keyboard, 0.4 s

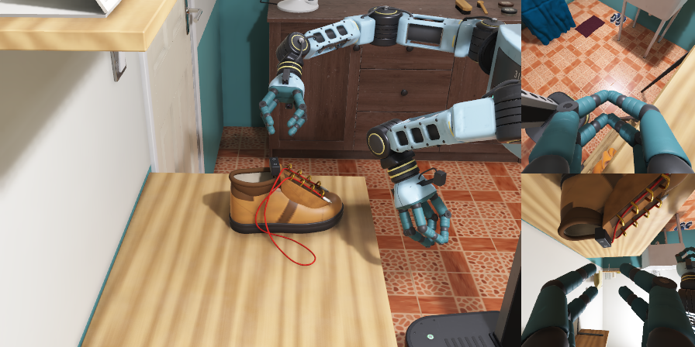R 45 630 1271, -15 53 -83, 98 0 -18, 30, tips 18 -23 131, 19 23 131, -19 23 131, -19 -23 131. L 343 740 982, 41 77 -50, -77 0 -63, 0, tips 19 5 129, 19 -5 130, -19 -5 129, -19 4 129. Base. Camera 875, 0 51 86, 100 0 0

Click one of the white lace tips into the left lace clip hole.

L> i3 e6 l4 z4 thumb 0 29 15 index 0 -40 26 middle 0 -39 25 ring 0 39 26
